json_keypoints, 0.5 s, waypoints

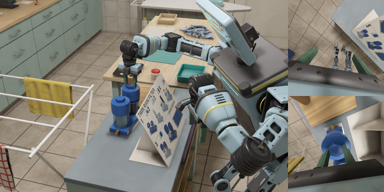R 547 -351 1011, 0 1 -100, -79 61 1, 40. L 383 199 1081, 0 0 -100, 0 -100 0, 110. Base. Camera 802 1201 1876, -18 -84 -51, -98 21 -1
{"right": {"points": [547.4, -351.8, 1130.9, 571.1, -369.0, 1010.7, 523.3, -332.3, 1011.1]}, "left": {"points": [382.4, 199.3, 1201.5, 382.6, 134.2, 1081.6, 382.5, 264.2, 1081.4]}, "base": [0.0, 0.0, 0.000]}

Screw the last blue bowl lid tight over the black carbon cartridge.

{"right": {"points": [548.0, -350.7, 1129.8, 543.9, -373.0, 1009.6, 550.0, -326.2, 1010.0]}, "left": {"points": [382.8, 199.4, 1201.6, 383.0, 134.2, 1081.7, 382.9, 264.2, 1081.5]}, "base": [0.0, -0.1, 0.000]}
